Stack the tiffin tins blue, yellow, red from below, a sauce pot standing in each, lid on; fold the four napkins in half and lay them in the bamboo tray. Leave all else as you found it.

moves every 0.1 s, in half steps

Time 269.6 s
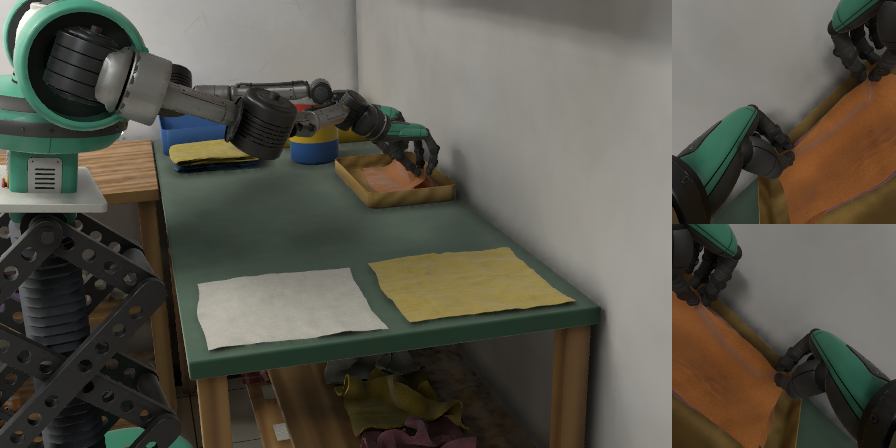C519 R544627700535593513582463544003t515539623i522550626m504562625r488551622l472552609e473581605 L534628740537593506407537500000t515466623i521453625m504449624r488453622l472451609e411586729

R513518502502500494500 L512518504502500494500
R512516504502500494500 L512516504502500494500
R510512503 L510514503
R507510500501500496500 L509510501
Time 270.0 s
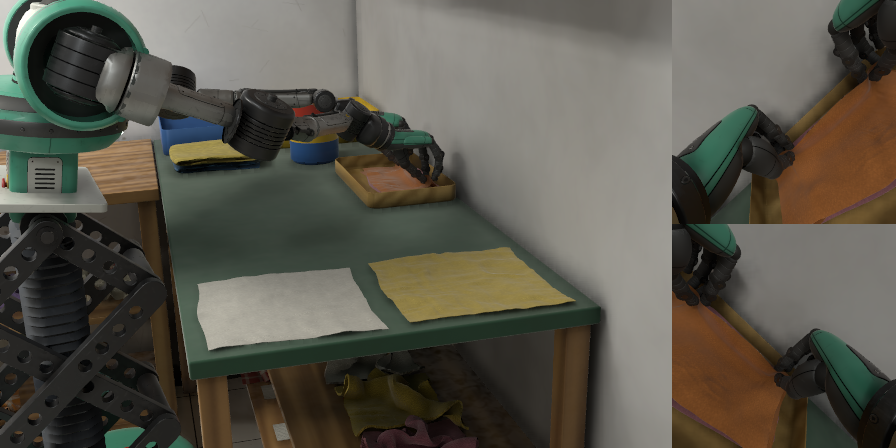C519 R547630700538591513581460544003t515539623i522550626m504562625r488551622l472552609e471582607 L537632741540591507408540500000t515466623i521453625m504449624r488453622l472451609e413587726

R504506501 L504506501501500498500
R502504501 L503502500
hold
hold
